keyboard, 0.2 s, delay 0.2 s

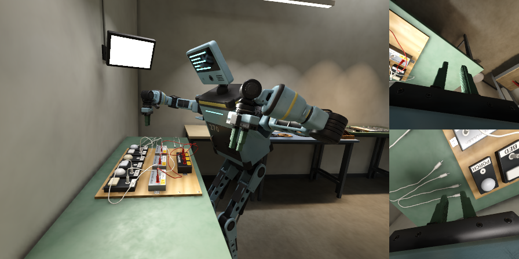R -331 271 1373, 1 100 -1, -14 -1 -99, 27. L 161 199 668, -17 98 -11, 54 0 -84, 27. Base. Camera 443, 1 21 98, 100 -5 0

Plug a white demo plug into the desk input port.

R> a1 f1 w13 k3 e11 l6
